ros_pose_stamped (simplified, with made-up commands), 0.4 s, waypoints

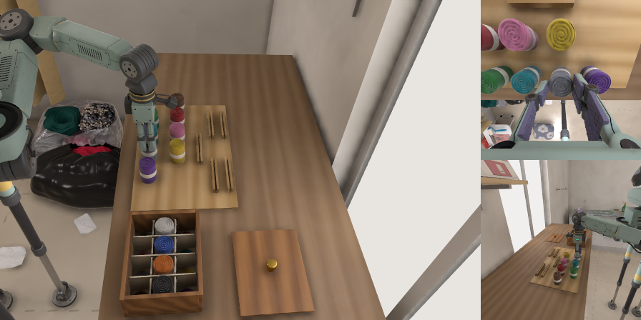R 522 166 95, 0 0 -100, 0 -100 0, 43. Base. Camera 627 -675 887, 13 68 -72, 99 -10 8
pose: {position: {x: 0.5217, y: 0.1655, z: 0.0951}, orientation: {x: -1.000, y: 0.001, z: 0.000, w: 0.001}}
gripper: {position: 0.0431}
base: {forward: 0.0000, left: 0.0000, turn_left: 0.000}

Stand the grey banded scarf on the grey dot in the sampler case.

pose: {position: {x: 0.5214, y: 0.1544, z: 0.1691}, orientation: {x: -1.000, y: 0.001, z: 0.000, w: 0.001}}
gripper: {position: 0.0373}
